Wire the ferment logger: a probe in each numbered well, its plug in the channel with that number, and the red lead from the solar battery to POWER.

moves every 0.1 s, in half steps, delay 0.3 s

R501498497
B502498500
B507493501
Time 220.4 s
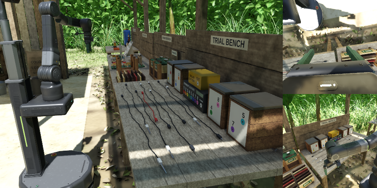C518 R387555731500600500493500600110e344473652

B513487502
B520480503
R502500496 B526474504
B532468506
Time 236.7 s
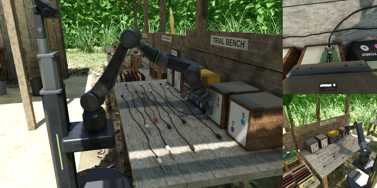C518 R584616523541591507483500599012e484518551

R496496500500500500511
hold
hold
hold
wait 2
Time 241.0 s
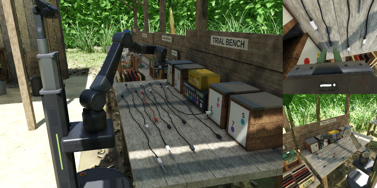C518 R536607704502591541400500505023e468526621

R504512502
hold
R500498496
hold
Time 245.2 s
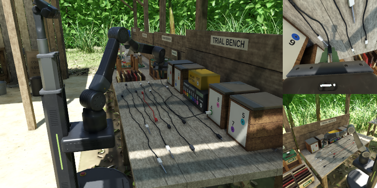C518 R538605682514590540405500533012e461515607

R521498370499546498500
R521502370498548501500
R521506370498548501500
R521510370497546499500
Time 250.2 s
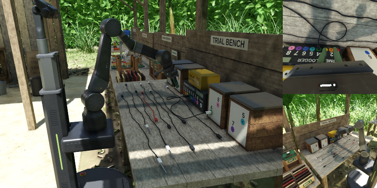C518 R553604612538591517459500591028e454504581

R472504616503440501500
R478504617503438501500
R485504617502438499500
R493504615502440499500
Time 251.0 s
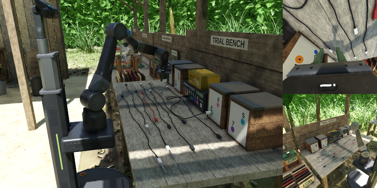C518 R540606662510591541403500524041e462511597

R513530539502478499500
R510526517
R505514504
R502504499500500500500
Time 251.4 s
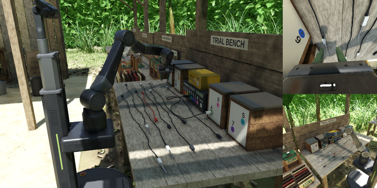C518 R542610683495591541401500488041e472523611

hold
hold
R499504498502500499506
R501512497
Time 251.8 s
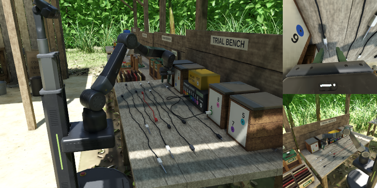C518 R544614685493591541401500484041e475526613

R501524497500498500500
R501532497
R502536499
R501534497
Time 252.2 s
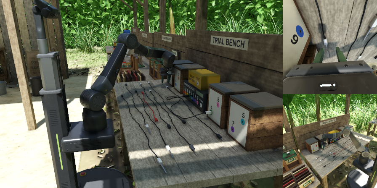C518 R544616685493591542401500483046e476527614

R499524498
R499514498
hold
R498500497
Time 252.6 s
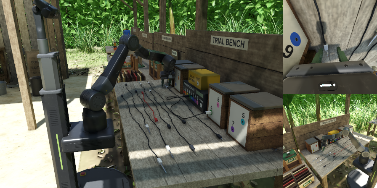C518 R545624685493591541402500483047e478529615

R499498498500500500460
R499498498500500500460
R499498498500500500460
hold
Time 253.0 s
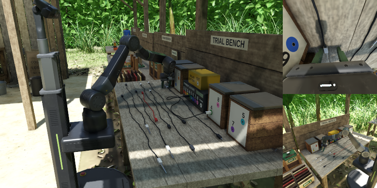C518 R545626685493591541402500483047e478530616

R499496498500500500460
hold
hold
hold
hold
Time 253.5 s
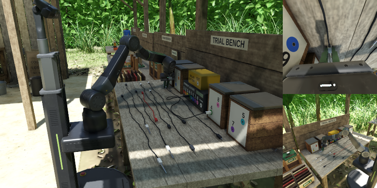C518 R545626685492591541402500483012e479530616

hold
R495488496
R491476492
R482456485
R476440479500506500500
R473436474500526500500
R471446470500546500500
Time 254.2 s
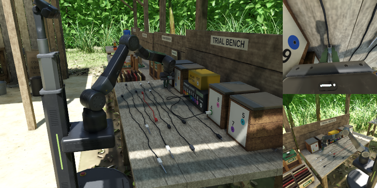C518 R544623685493591541402500483012e477529615

R476466470500558500500
R482484473500562500500
R486496476500562500500
R486498476500562500500
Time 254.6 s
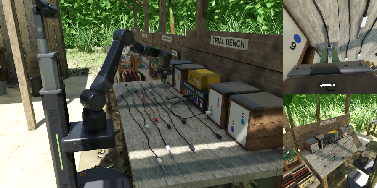C518 R539611680500591542400500501012e468519608

R486498476500562500500
R486500476500562500500
R485500474500562500500
R487500473500564500500
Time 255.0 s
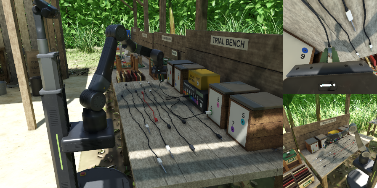C518 R536610674519591537411500546012e458513604

R487498473500564500500
R490502476500560500500
R503508477500554500500
R516512484500544500500
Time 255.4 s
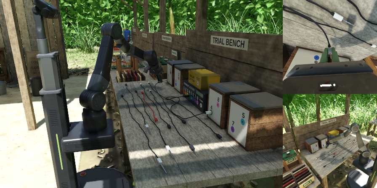C518 R533610669534591524442500581012e452510603

R530516492502528499500
R539518500502512499500
R541516504
R537512504
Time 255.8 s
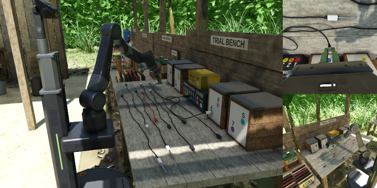C518 R533612665541591509478501598012e452511606

R527506503
R519500501
R514498501
R512498500
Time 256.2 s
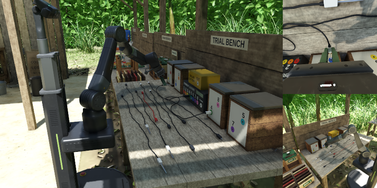C518 R542615666542591507484500599012e458515610

R506498499
hold
R499498498
hold
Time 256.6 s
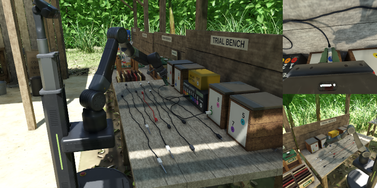C518 R546616666542591507484500599012e460517611

R502498499
R519498501
R540498505
R547498505
R542498505
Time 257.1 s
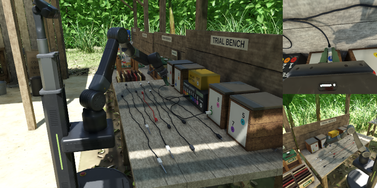C518 R547616667542591507483500599012e461517611

R545498506502500496500
R548500507502500492500
R542500505
R538500506
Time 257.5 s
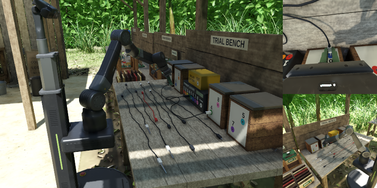C518 R554616668540592506484500599012e466521614

R530500503
hold
R506498499501500495500
R494498497502500496500
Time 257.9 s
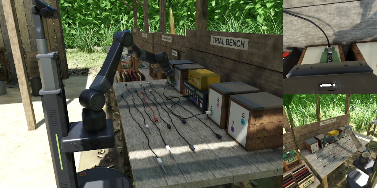C518 R559616669540591506484501599012e469524615

R493496495502500499500
hold
hold
R496496498500500500500 B500500500
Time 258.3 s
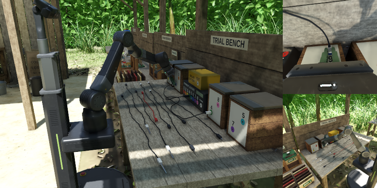C518 R560616669541591507484500599012e469523615

hold
hold
hold
R498496497500500500511
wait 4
R492492498
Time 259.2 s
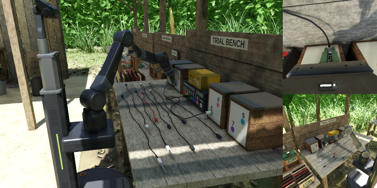C518 R560616669540591507483500599012e469523614

R483484498499500498500
R471466494
R462448490
R456444463502506499500
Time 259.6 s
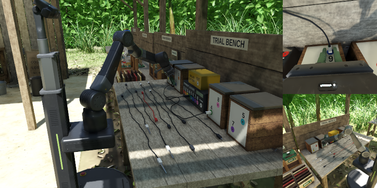C518 R559615668540591507483500599023e468522614

R454450432500514500503
R465468400500522500500
R479490380500526500500
R490502372500530500500
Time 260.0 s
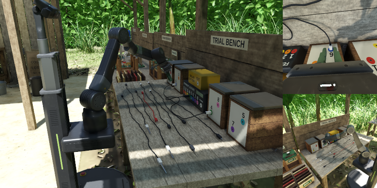C518 R551606665542591506485500599023e461516609

R498504369498530501500
R507502369498530501500
R510502369500530500500
R512502370500530500500
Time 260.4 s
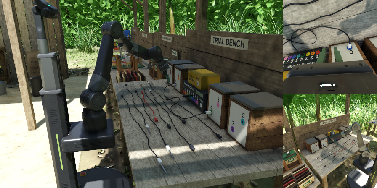C518 R546603641542591499504500600026e454508595

R514502369500530500500
R517502370500530500500
R517502370498530501500
R518502372497530499500
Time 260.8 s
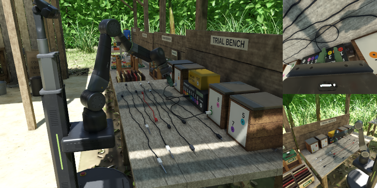C518 R549603613540591490526500597026e452505585

R518502372497530499500
R518502372500530500500
R518502372500530500500
R516502373497530499500
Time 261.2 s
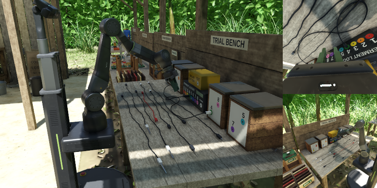C518 R553604584537591481547500588026e454504578

R516502373497532499500
R518502372499532498500
R518504372500530500500
R519504373498530501500
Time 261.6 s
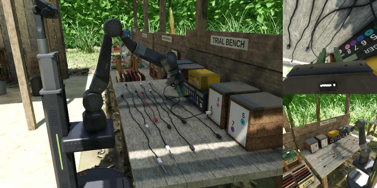C518 R556605557531591473565500576026e459505572

R520502375497530499500
R522502374497530499500
R523502373499530498500
R527502375500530500500
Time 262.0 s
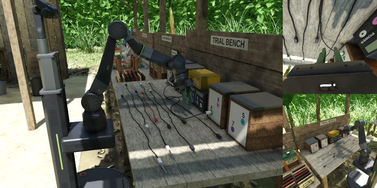C518 R560606529524591466581500558026e467508564

R532502380500528500500
R539504385497528499500
R543504391497528499500
R541516416497522499500
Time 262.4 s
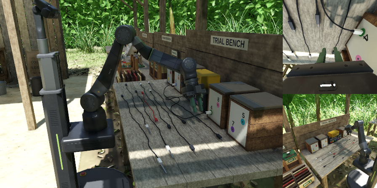C518 R566607501516591462592500539026e479515554

R536530442499514498500
R525530472499508498500
R513522490
R505512501
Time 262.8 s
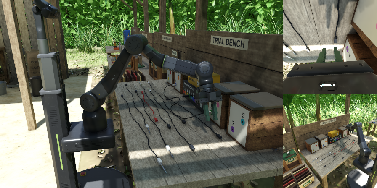C518 R575609478508591459598501520026e493527542

hold
hold
hold
hold
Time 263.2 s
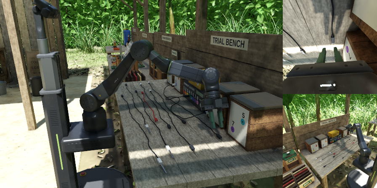C518 R579615474507591459599500516026e498533540

hold
R498496504
hold
R498498504
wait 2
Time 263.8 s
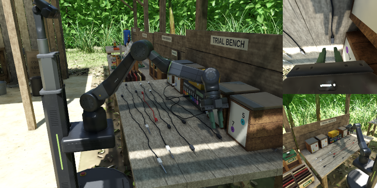C518 R579615475507591458599500516026e498533540

R498502501500500500519
R498510504500502500500
R498522504500504500500
R498532504500506500500
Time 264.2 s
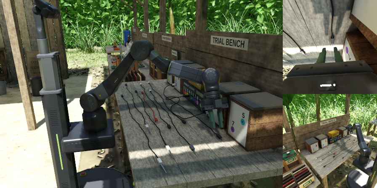C518 R579615475507591458599500516026e498533540

R499534503
R499532503500502500500
R497524502
R497514502
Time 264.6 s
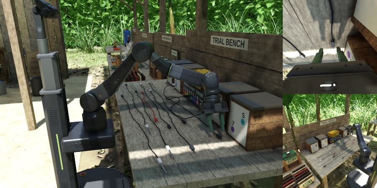C518 R579621475505591458599500513045e499535540

R498506501
hold
hold
R498496501500500500460
